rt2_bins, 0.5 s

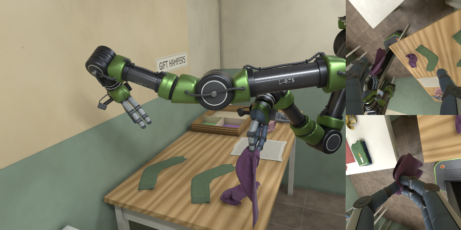R 359 223 1118, 7 45 -89, -14 -88 -46, 0, tips 0 -15 142, 12 0 144, -12 -1 146. L 717 334 1216, -42 -22 -88, 76 -61 -21, 126, tips 0 75 145, 12 -74 146, -12 -74 146. Base. Camera 163 1040 1500, 49 -82 -29, -87 -49 -8

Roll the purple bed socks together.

0 128 128 128 128 128 128 255 128 128 128 128 128 128 128 128 128 128 128 128 128 128 128 0 128 128 128 128 128 128 128 128 128 128 128 128
